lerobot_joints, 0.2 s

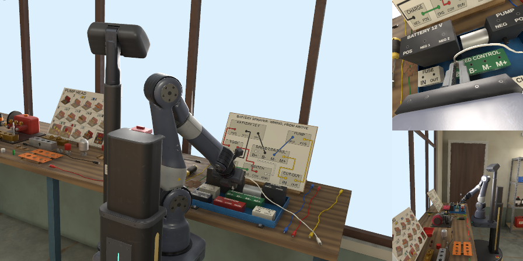R joints 36 -3 134 70 27 -95, 369 -108 81, 71 0 -70, 0 -100 -1, 11. Torso joints 364. Base. Camera -979 -548 674, 88 40 -26, 43 -90 7
{"j1.pos": 35.9, "j2.pos": -2.8, "j3.pos": 133.8, "j4.pos": 70.2, "j5.pos": 26.6, "j6.pos": -94.8, "grip.pos": 10, "t1.pos": 363.8, "forward.pos": 0.0, "left.pos": 0.0, "turn_left.pos": 0.0}

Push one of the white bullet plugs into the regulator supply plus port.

{"j1.pos": 34.9, "j2.pos": -1.4, "j3.pos": 134.7, "j4.pos": 74.9, "j5.pos": 25.2, "j6.pos": -99.2, "grip.pos": 0, "t1.pos": 363.8, "forward.pos": 0.2, "left.pos": -0.1, "turn_left.pos": 0.0}
